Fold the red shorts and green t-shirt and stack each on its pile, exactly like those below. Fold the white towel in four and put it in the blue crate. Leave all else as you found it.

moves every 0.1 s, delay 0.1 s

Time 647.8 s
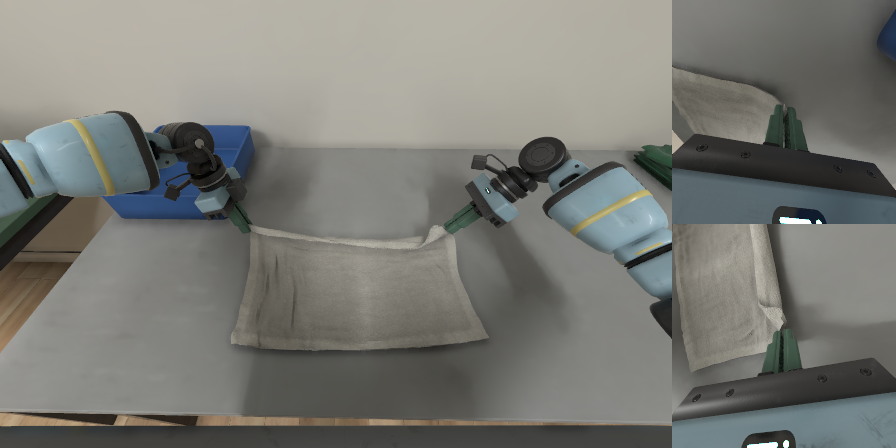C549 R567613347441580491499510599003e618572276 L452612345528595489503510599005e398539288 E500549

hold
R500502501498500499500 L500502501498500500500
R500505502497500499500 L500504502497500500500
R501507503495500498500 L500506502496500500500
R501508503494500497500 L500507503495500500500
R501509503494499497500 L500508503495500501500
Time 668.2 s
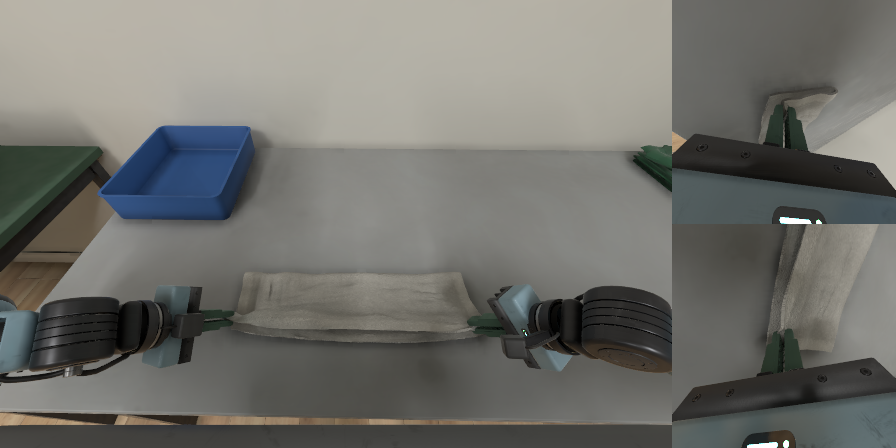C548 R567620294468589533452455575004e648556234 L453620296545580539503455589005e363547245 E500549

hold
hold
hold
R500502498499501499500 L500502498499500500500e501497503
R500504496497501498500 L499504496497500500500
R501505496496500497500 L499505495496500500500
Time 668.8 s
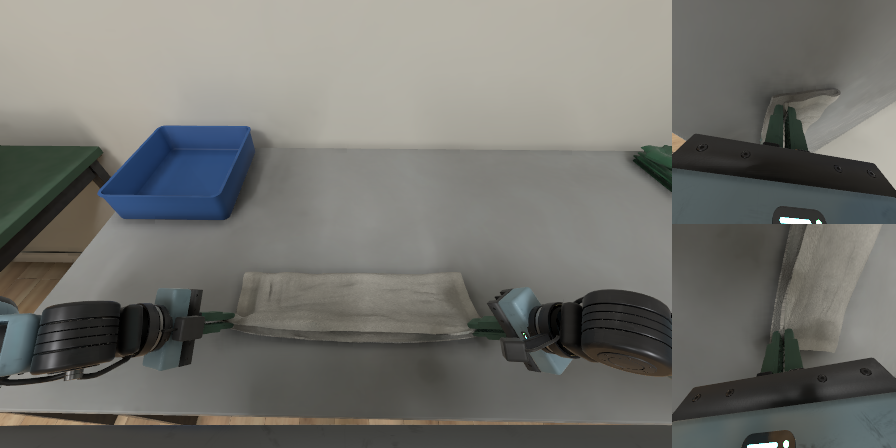C548 R568621293470590532452456576004e648556234 L453621295545580538503456590005e363547246 E500549

R501504496496500497500 L499505495497500500500
hold
R500501499499500500516 L500501500499500500515
R498499502 L500499503
R497497505 L500497506
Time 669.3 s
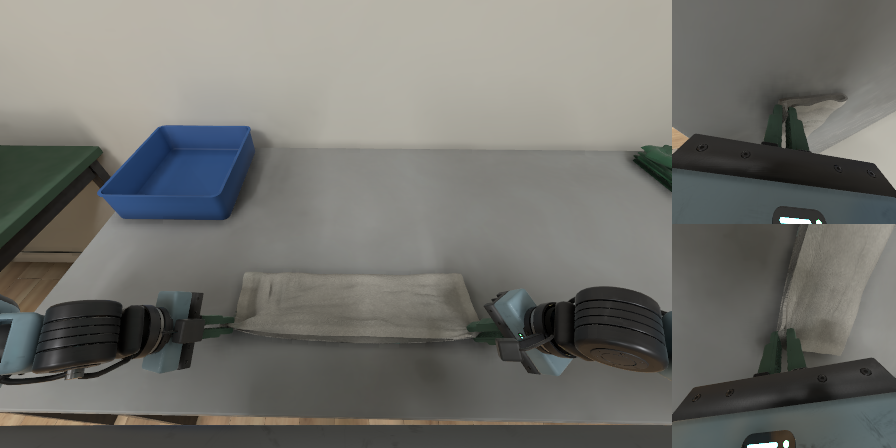C548 R568622292472592528451461578016e647558235 L453622294545582535503459591013e364546246 E500549

R498498504
hold
R503501496497500498500 L497500496496499501500
R507501492493500496504 L494501492493499503504
R509501491491500495500 L492502490491499503500
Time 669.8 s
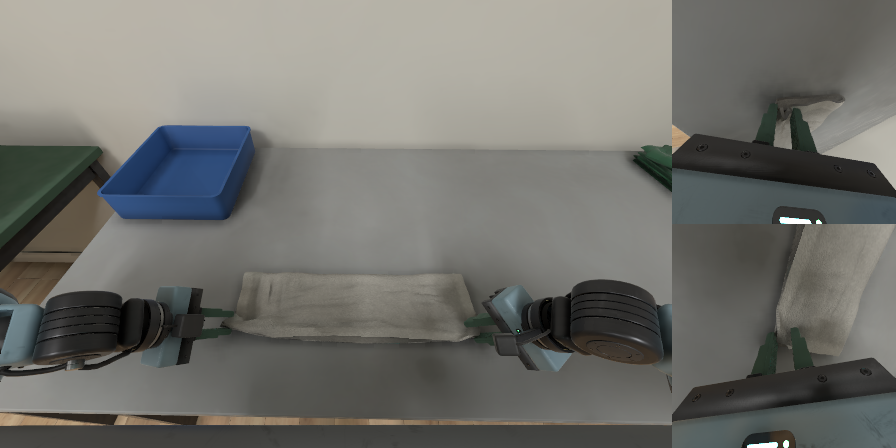C548 R568622292474593525450465579020e647559237 L452622294544584532503463593020e364545247 E500549

R509502491491500494500 L492501491491499502500
R510500492493500495500 L490500493492500503500
R510499491494500496500 L489499494493500503500
R511498491494500496500 L489498494493499503500
R511497492494500497503 L489497495493499503504
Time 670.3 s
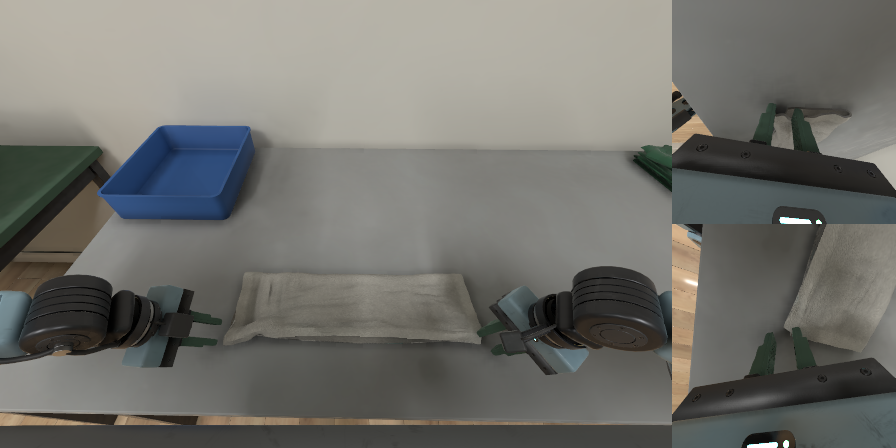C548 R573622287483598511448481583024e647559238 L447622290540590519503478597024e363543245 E500549

R510492497495502497500 L490492497494500502500
R508487501496504498505 L490486500496500501500
R508482503496505498500 L488482501496500502500
R510479503495505497500 L487480502495500502500
R509480503495504498500 L488481502495500502500
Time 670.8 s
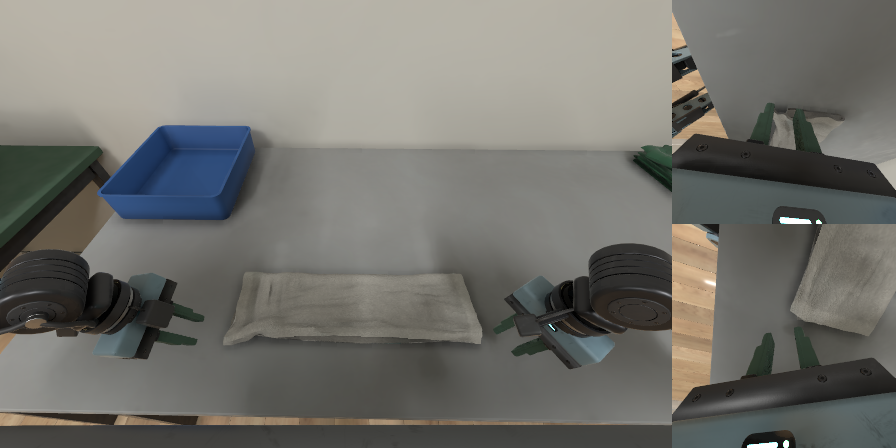C548 R579615286488599503452491587029e647556238 L441615289536593510503488599028e362541241 E500549

R507484503496504498500 L491484501496500502503
R504491502 L495491500
L498497500499500500500
hold
hold
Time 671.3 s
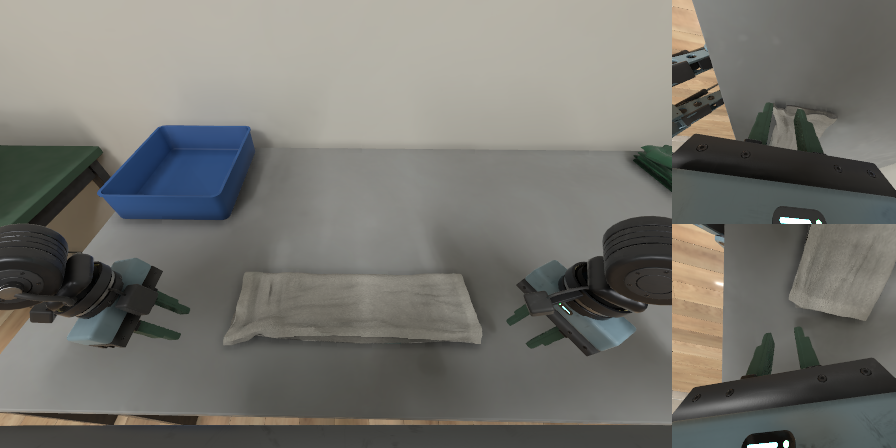C548 R581609287491600499456497590029e647554240 L437609289535594505504493600031e361539238 E500549

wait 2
R499501502500497500503
R497502504501493500500e499500505
R496503506501491500500
R495503507501490500503
R495504507501488500500
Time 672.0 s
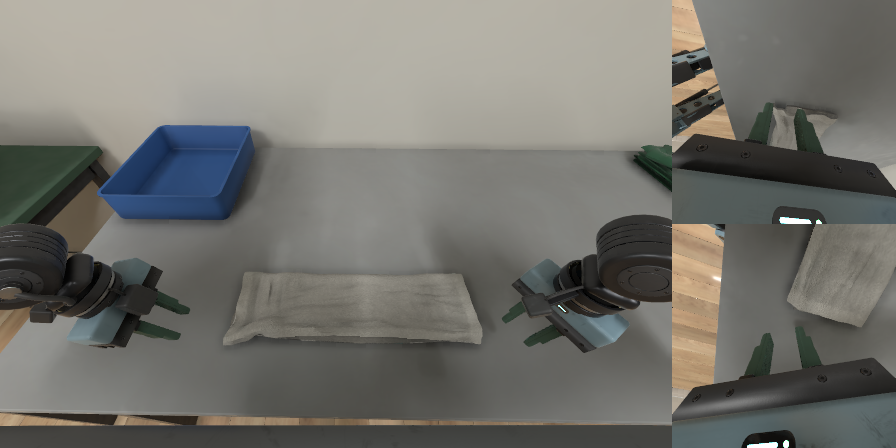C548 R580610289491600499448496585032e646555242 L438609289535594505504493600031e361539238 E500549

R495505508502487500500
R494505508502486500500
R493504509501485500504
R493504510501484500500
R493505510502484500503
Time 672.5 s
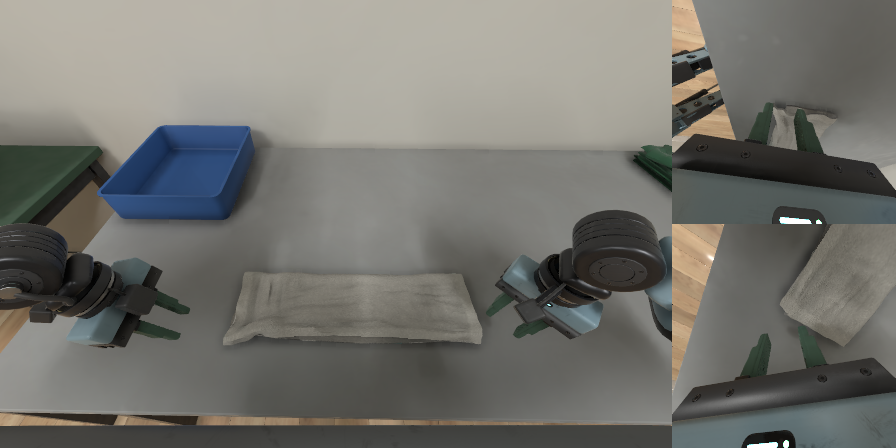C548 R576613294491600499426494567039e643560248 L438609289535594505504493600031e361539238 E500549

R493505510502484501500
R493505510502484501500
R493505510502484500500
R493505510502484500505
R493505509501484500500
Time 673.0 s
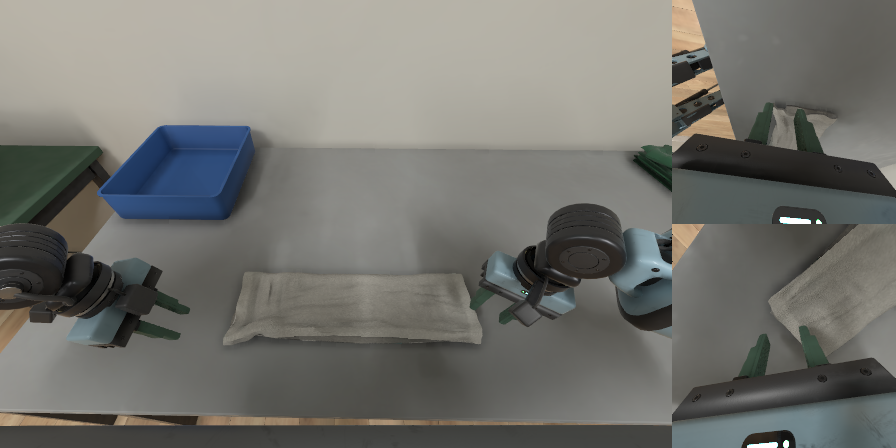C548 R573615299490599500410491543042e640563252 L438609289535594505504493600031e361539238 E500549

R493505509501485500500
R494505509502486500500
R495504508502487500504
R495503507501488500500
R495503507501489500500
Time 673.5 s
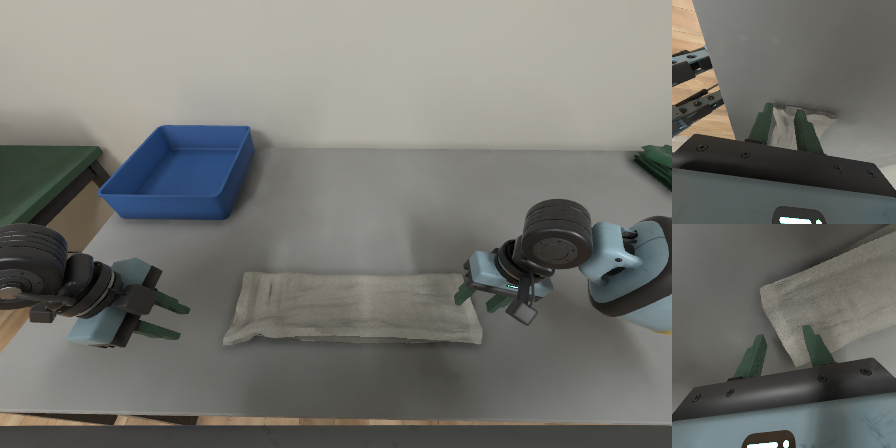C548 R569618304490599500402490516051e637566257 L438609289535594505504493600031e361539238 E500549

R496503506501490500500
R497503504501492500500
R498505502
R499508501
R500511500
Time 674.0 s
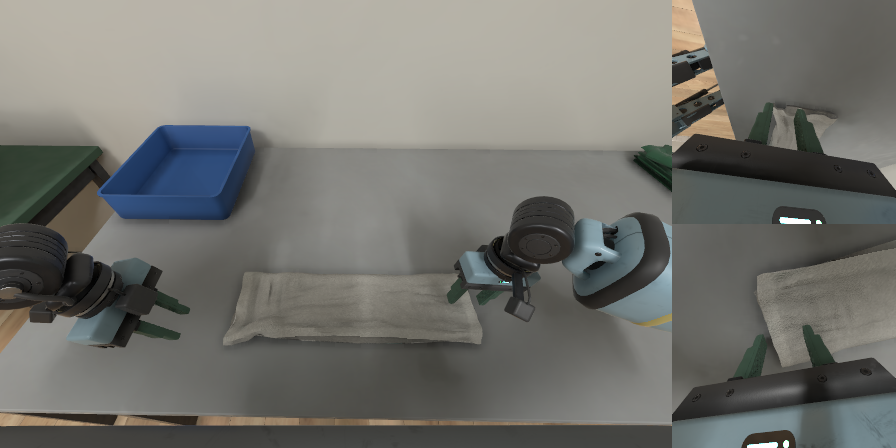C548 R567620306490599500401490500051e634568260 L438609289535594505504493600031e361539238 E500549

R500512500
R500510500
R500508500
R500505500
R500502500500500500495
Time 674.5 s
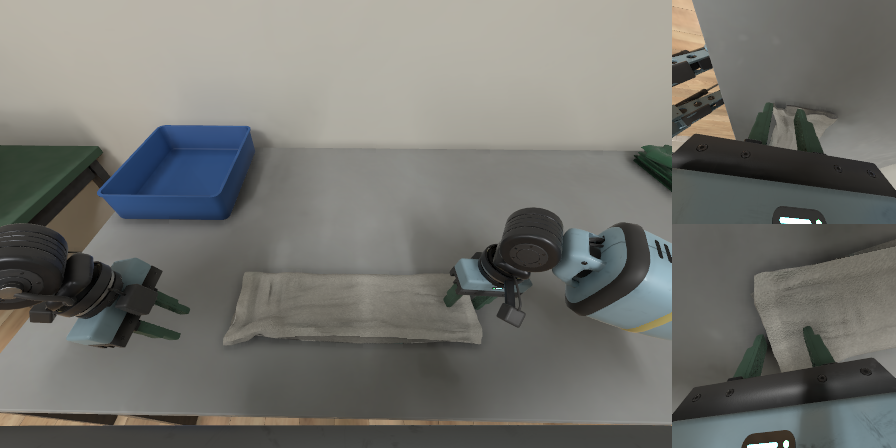C548 R567625306490599500401490500051e634570259 L438609289535594505504493600031e361539238 E500549

R499501500
R498501500500500500495
R497501500
R497501500500500500493
R496501500
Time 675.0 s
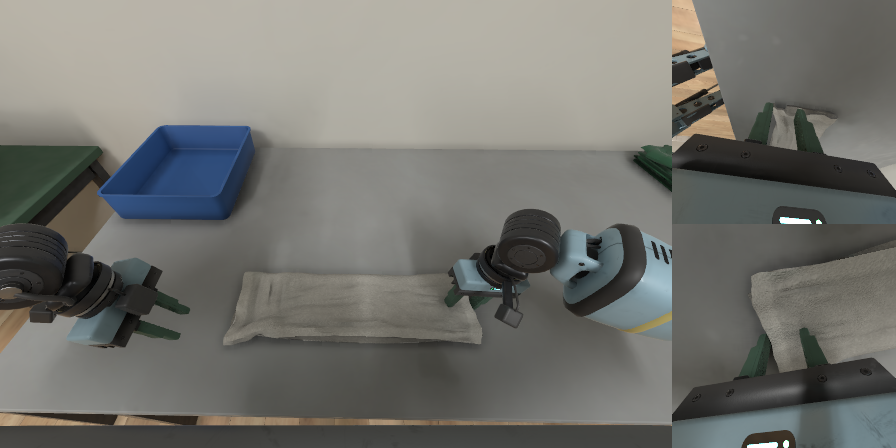C548 R566626307490599500401490500041e634570259 L438609289535594505504493600031e361539238 E500549

R497502500500500500495
R497502500
R497502500500500499495
R496502500
R497502499500500500494
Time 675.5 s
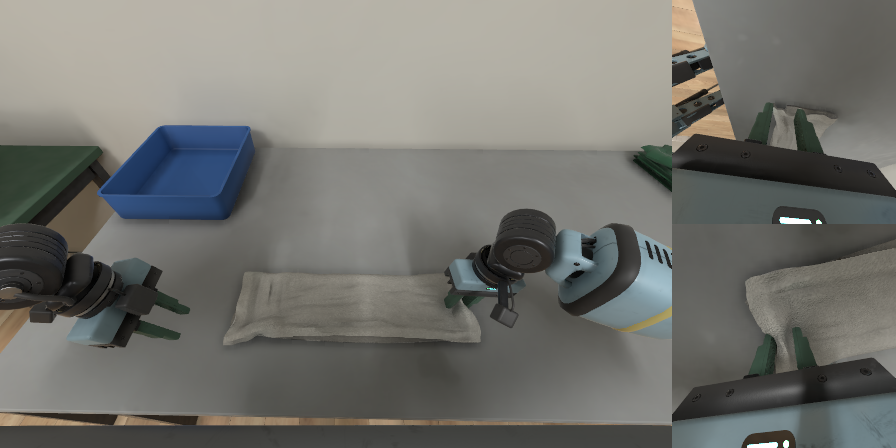C548 R565626307489599500401489500024e633571260 L438609289535594505504493600031e361539239 E500549

R497503499
R498503499499500500494
R497503499
R497503500499500499493
R495503499500500499493
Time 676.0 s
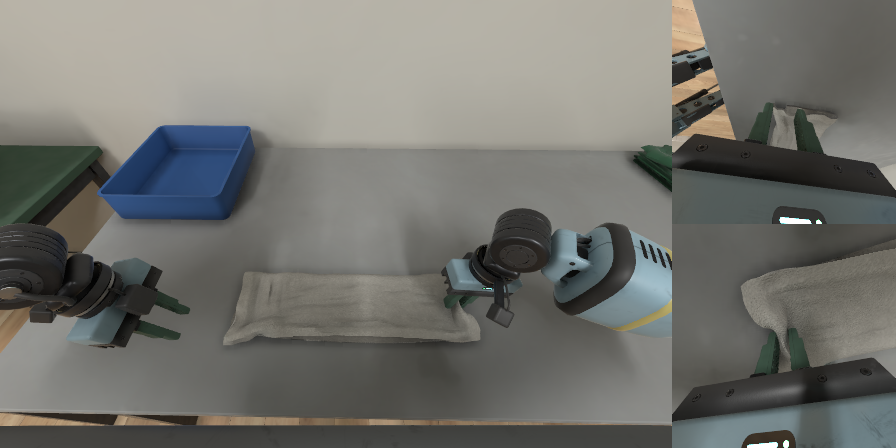C548 R563625307489599500401489500015e632571261 L438609289535594505504493600031e361539239 E500549

R495503499500500500494
R497503499499500500494
R498504499499500500495
R499503499
hold
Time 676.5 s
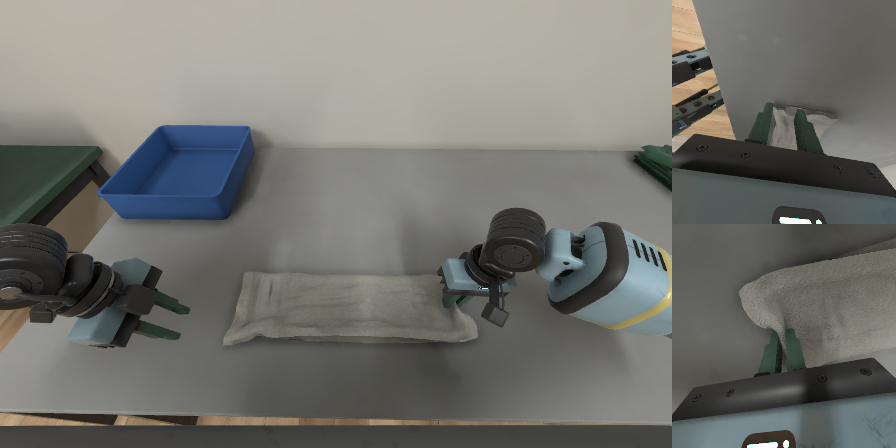C548 R562625307489599500401489500008e631572262 L438609289535594505504493600031e361539239 E500549

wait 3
R499498499
R499493499500500499500
R498488500500500498500
R498484500
R498483500500500499500e499491507
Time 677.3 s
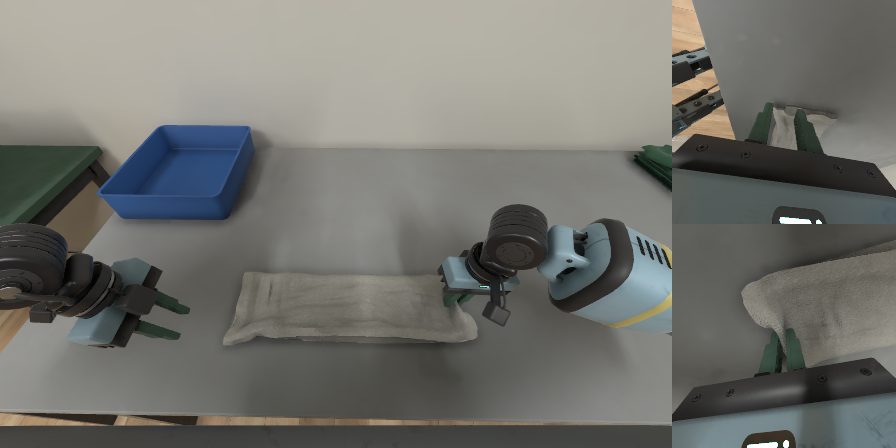C548 R561621306491600500400491500008e630571264 L438609289535594505504493600031e361539238 E500549

R499484500500500498500
R499486500
R499489500
R499494500
hold
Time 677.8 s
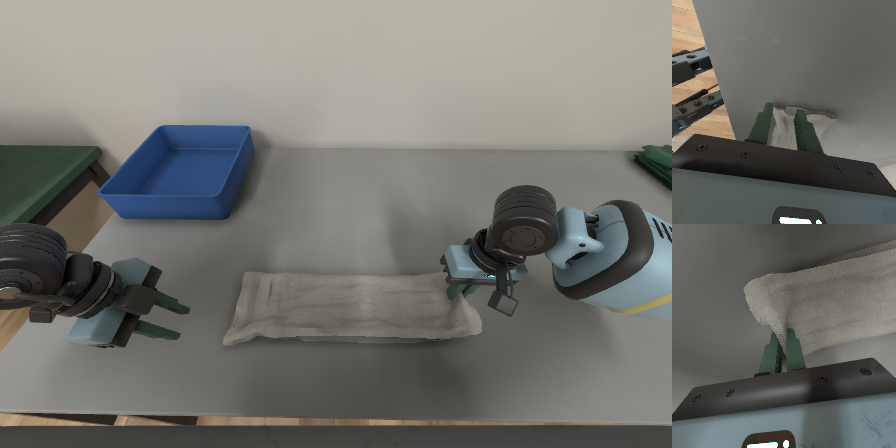C548 R560614306493600500400493500008e630568266 L438609289535594505504493600031e361539238 E500549

hold
hold
R498494500500500498500
R496488500500500497500
R493484500500500496500
R492483500500500495500
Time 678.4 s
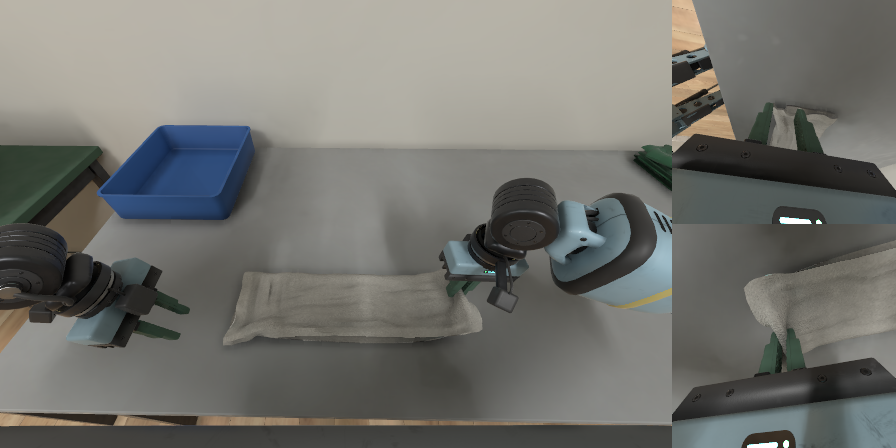C548 R559611306495600500400495500008e629567268 L438609289535594505504493600031e361539238 E500549

R491482500500500495500e489489517
R489481500499500495500e489482519
R487480500499500495500e487480521
R486481500500500494500e485480521
R485483500500500494500e482479521
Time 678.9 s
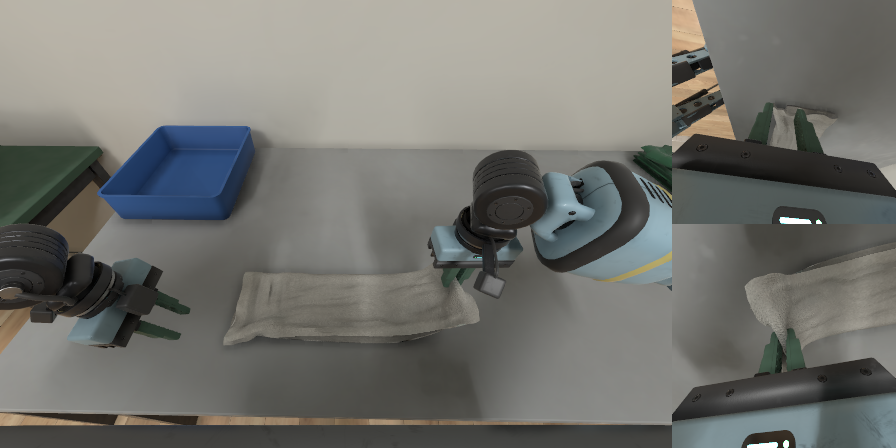C548 R554601306504600500400504500008e622560278 L438609289535594505504493600031e361539239 E500549

R484483501500500494500e480477521
R483485500499500493500e478477521
R482485500500500493500e478476519
R482486500500500494500e476476517
R482488500500500494500e476476515
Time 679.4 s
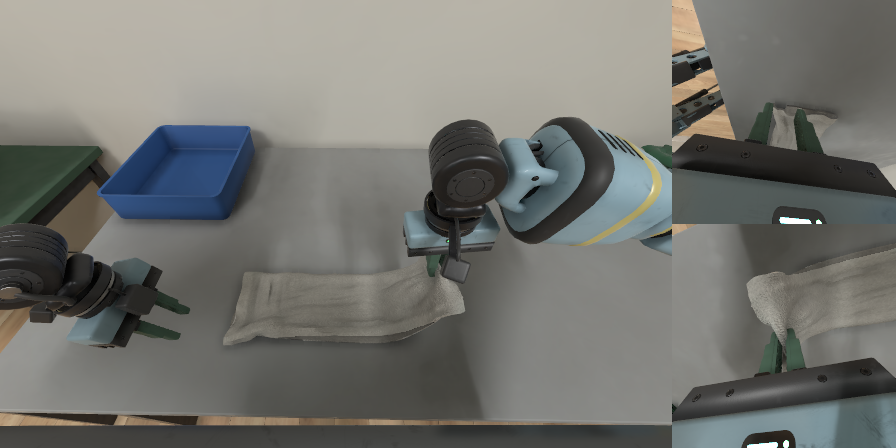C548 R545592306516599500401516500008e611548289 L438609289535594505504493600031e361539238 E500549

R482490500500500495500e476476513
R483491500500500495500e477476511
R485493500500500496500e480478508 Le500497501
R488494500500500497500e484480505
R493497500e489489503
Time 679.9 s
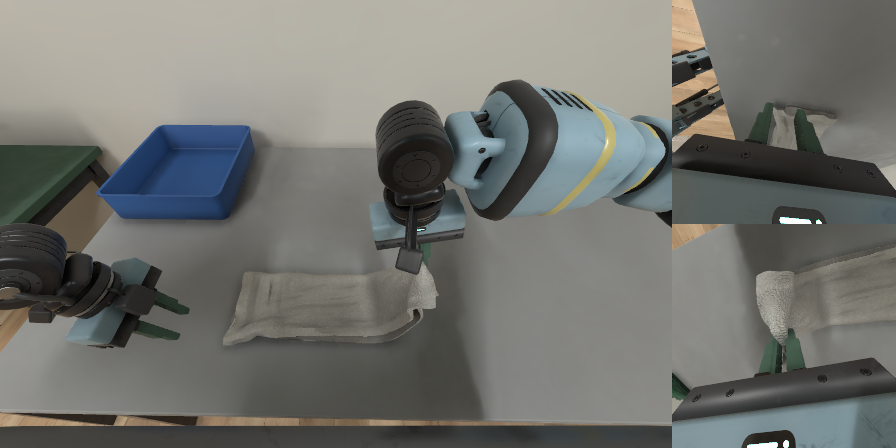C548 R535586306526597500403526500008e598534295 L438609289535594505504493600031e361538238 E500549

R498500500e495496501
hold
hold
hold
R500500500500500499500
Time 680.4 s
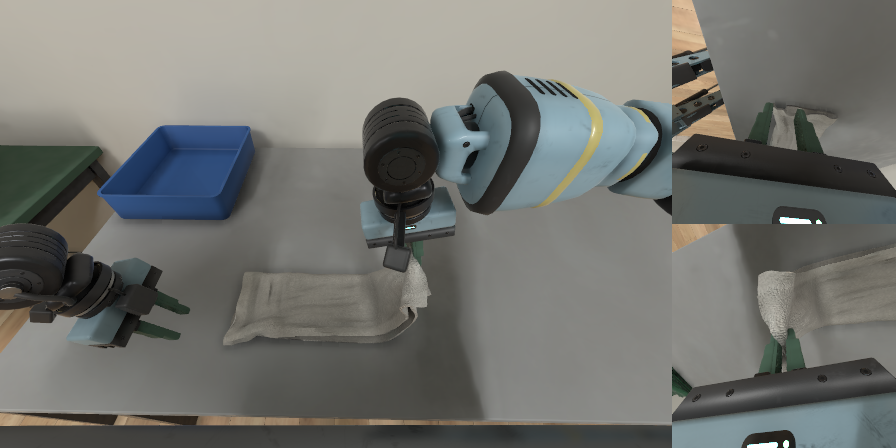C548 R534586306527596500404527500008e596531296 L438609289535594505504493600031e361538239 E500549

hold
B500503500
B500508500
R499499500 B500514500
B500520499
